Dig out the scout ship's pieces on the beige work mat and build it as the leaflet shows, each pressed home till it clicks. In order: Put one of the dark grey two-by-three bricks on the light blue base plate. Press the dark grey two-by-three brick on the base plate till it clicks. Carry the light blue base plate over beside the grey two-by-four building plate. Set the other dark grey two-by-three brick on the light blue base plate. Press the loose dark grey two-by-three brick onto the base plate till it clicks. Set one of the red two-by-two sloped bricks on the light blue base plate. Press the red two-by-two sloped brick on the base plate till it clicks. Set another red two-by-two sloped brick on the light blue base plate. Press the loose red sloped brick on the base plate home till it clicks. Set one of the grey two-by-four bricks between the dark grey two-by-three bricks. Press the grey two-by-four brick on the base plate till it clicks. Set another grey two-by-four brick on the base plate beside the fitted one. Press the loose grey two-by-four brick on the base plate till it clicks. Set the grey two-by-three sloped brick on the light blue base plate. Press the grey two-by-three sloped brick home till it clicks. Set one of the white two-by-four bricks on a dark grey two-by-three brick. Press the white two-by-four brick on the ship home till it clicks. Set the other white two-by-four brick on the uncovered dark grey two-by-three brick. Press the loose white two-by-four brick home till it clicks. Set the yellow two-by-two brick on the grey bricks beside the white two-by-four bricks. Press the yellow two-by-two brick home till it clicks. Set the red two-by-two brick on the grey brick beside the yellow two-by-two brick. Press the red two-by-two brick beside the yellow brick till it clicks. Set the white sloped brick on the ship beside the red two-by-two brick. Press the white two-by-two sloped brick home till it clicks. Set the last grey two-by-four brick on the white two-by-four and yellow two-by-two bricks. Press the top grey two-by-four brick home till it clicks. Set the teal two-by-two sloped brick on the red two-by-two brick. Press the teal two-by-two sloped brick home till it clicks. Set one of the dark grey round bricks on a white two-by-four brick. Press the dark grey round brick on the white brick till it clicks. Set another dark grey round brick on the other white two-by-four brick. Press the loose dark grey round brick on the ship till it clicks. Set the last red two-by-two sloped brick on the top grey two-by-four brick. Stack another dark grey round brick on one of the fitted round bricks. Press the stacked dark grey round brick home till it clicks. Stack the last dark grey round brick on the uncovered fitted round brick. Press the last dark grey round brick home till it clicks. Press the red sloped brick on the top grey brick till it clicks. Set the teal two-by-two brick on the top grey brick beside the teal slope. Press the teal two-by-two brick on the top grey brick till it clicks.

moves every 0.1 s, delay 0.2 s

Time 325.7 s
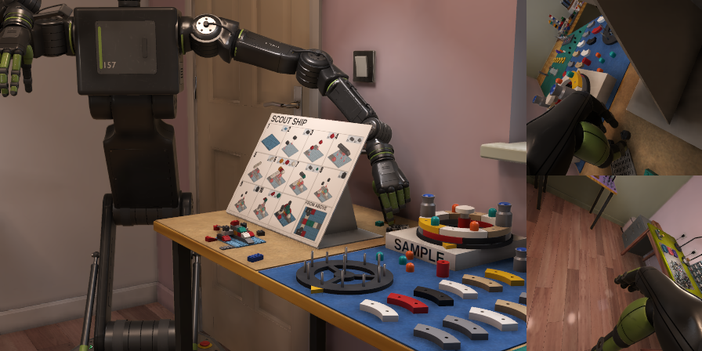C510 R368515619500600500503500400096t515488623i521606624m504606625r487607622l472604602e302497672 L576596643517599500497500600012t515472624i515434625m507457574r490460566l479461559e536507721

hold
hold
L498498502
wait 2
L499498501
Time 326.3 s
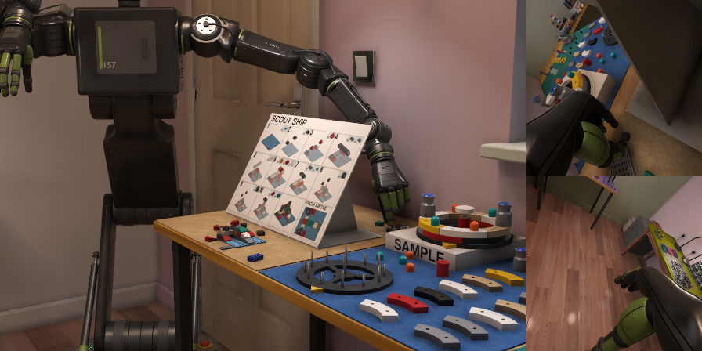C510 R368515619500600500503500400096t515488623i521606624m504606625r487607622l472604602e302497672 L576596643517599500497500600012t515472624i515434625m507457574r490460566l479461559e536507721

hold
L499498500500499500500
L500499501500495503500
L501500501499490506500
L501501501499487508500
L501501501499488508500
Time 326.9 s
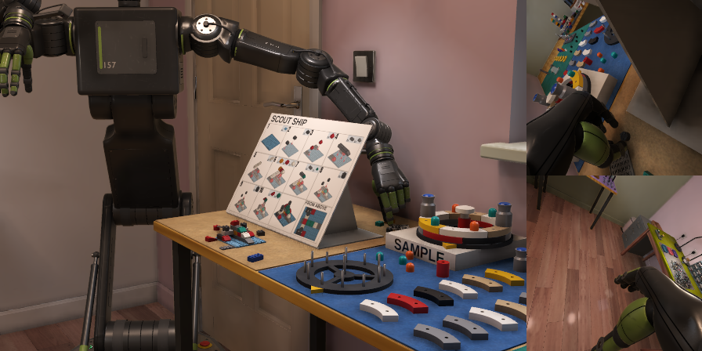C510 R368515619500600500503500400096t515488623i521606624m504606625r487607622l472604602e302497672 L576596643514599501492500600012t515472624i515434625m507457574r490460566l479461559e536507720

L500504501499492504500
L500508501500497501500
L499508501
L499506501
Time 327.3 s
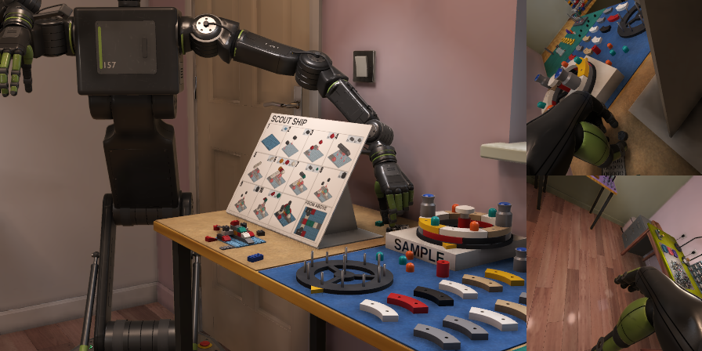C510 R368515619500600500503500400096t515488623i521606624m504606625r487607622l472604602e302497672 L576598643505600501478500597012t515472624i515434625m507457574r490460566l479461559e534509719

L499502501
hold
Lt500497500i500503500
Lt500491498i501508498m500500498r500499498l500500498
